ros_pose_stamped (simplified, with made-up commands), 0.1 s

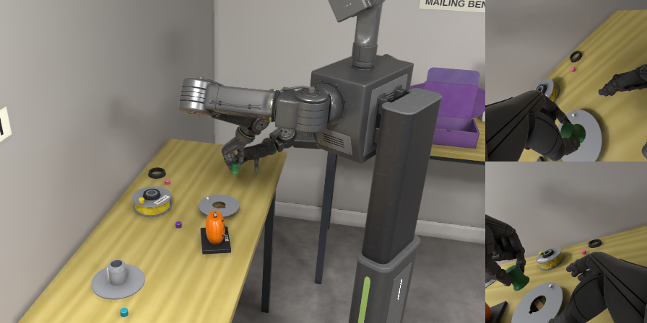R 454 28 109, -28 83 -47, 95 32 0, 81, tips 13 -10 103, 18 89 104, 3 90 105, -11 90 102, -24 88 86. L 429 99 152, -12 -8 -99, -86 -49 15, 8, tips 13 -25 104, 13 -54 105, 6 -38 53, -9 -36 47, -18 -35 42. Base. Camera -651 1281 1000, 59 -66 -46, -74 -67 2
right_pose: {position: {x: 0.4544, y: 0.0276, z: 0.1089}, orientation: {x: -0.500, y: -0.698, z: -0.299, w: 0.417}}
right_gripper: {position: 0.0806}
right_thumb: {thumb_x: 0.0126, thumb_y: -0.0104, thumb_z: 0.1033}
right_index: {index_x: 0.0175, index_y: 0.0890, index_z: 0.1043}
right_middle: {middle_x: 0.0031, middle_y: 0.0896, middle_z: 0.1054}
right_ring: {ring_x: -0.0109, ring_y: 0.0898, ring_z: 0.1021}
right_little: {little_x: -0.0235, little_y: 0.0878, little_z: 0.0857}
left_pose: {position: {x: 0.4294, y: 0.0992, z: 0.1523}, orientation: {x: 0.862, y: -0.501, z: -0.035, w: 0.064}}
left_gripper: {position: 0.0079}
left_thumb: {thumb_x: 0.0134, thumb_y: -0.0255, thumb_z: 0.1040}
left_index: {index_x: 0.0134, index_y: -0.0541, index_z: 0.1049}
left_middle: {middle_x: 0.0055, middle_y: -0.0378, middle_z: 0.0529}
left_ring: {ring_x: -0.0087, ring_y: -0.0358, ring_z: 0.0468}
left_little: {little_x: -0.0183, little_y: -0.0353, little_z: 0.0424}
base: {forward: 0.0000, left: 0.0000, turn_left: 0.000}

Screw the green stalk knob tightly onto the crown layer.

right_pose: {position: {x: 0.4544, y: 0.0275, z: 0.1088}, orientation: {x: -0.500, y: -0.698, z: -0.298, w: 0.417}}
right_thumb: {thumb_x: 0.0126, thumb_y: -0.0104, thumb_z: 0.1034}
right_index: {index_x: 0.0175, index_y: 0.0889, index_z: 0.1046}
right_middle: {middle_x: 0.0033, middle_y: 0.0891, middle_z: 0.1051}
right_ring: {ring_x: -0.0109, ring_y: 0.0899, ring_z: 0.1020}
right_little: {little_x: -0.0236, little_y: 0.0875, little_z: 0.0858}
left_pose: {position: {x: 0.4295, y: 0.0993, z: 0.1523}, orientation: {x: 0.862, y: -0.501, z: -0.035, w: 0.064}}
left_gripper: {position: 0.0000}
left_thumb: {thumb_x: 0.0155, thumb_y: -0.0386, thumb_z: 0.1000}
left_index: {index_x: 0.0153, index_y: -0.0402, index_z: 0.1002}
left_middle: {middle_x: 0.0055, middle_y: -0.0373, middle_z: 0.0536}
left_ring: {ring_x: -0.0088, ring_y: -0.0362, ring_z: 0.0468}
left_little: {little_x: -0.0178, little_y: -0.0348, little_z: 0.0428}
base: {forward: -0.0001, left: 0.0000, turn_left: 0.000}
